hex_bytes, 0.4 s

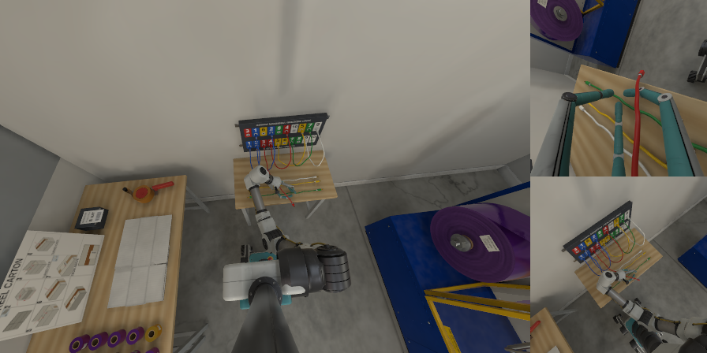R 174 1088 425, 72 68 -12, -67 73 11, 21, tips 0 -17 200, 14 9 199, -15 9 200. Base. Camera 1137, 0 89 45, 100 0 0

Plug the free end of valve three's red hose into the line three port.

800800800800800800FFC80088D80878D7B78018777BD7FF800800800
